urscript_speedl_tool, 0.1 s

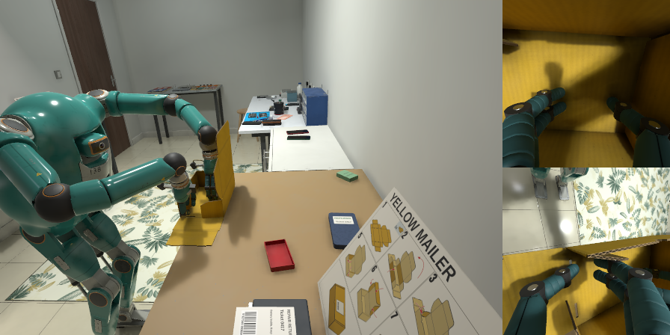R -261 522 895, -4 89 45, 12 -44 89, 20, tips 0 -19 145, 12 19 146, -12 18 146. L -185 538 1034, -1 100 -1, 10 1 99, 60, tips 0 39 145, 12 -39 147, -12 -37 147. Base. Camera 1357, -3 39 92, 100 7 0

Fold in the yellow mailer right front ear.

speedl(in_tool([-0.007, -0.188, -0.103, -0.22, -0.41, -0.08]), a=5) # right
rq_move(191) # right
set_thumb([0.000, -0.060, 0.000]) # right
set_index([0.000, 0.064, 0.000]) # right
set_middle([0.000, 0.066, 0.000]) # right
speedl(in_tool([0.000, 0.000, 0.000, 0.00, 0.00, 0.00]), a=5) # left
rq_move(117) # left
set_thumb([0.000, 0.000, 0.000]) # left
set_index([0.000, 0.000, 0.000]) # left
set_middle([0.000, 0.000, 0.000]) # left
set_base([0.000, 0.000, 0.00])
